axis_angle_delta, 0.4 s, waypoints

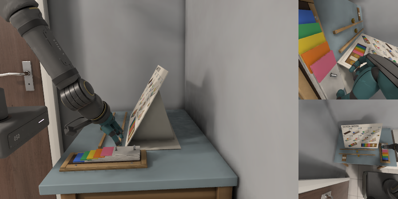R 466 -9 842, 53 0 -85, -1 100 -1, 29, tips 13 11 95, 13 69 96, 5 36 58. Base. Camera 534 -649 1101, 3 98 -20, 100 -4 -3

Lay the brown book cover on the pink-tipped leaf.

position: -4.5 15.7 3.2; rotation: 0.19 0.95 -0.25 3.3; gripper: 3.9; thumb: 0.0 -0.6 0.1; index: 0.0 0.5 0.1; middle: 0.0 0.0 0.4
base: 0.0 0.0 0.0
